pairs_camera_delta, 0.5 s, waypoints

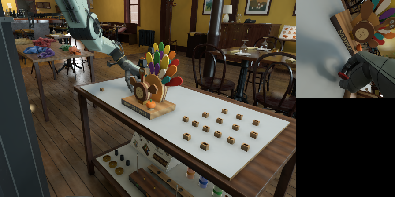R -70 -52 1134, 14 97 -19, 87 -3 50, 21, tips 20 36 149, 30 76 150, 8 76 150, -13 48 80. Base. Camera 420, 1 -93 -38

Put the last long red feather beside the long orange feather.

position x=+0 y=+1 z=+0 rotation rx=-0.1 ry=-0.1 rz=+0.1 grip=-20 thumb thumb_x=+0 thumb_y=+11 thumb_z=+0 index index_x=+0 index_y=-9 index_z=+0 middle middle_x=+0 middle_y=-11 middle_z=+0 ring ring_x=+0 ring_y=+0 ring_z=+0 | base forward=+0 left=+0 turn_left=+0.0
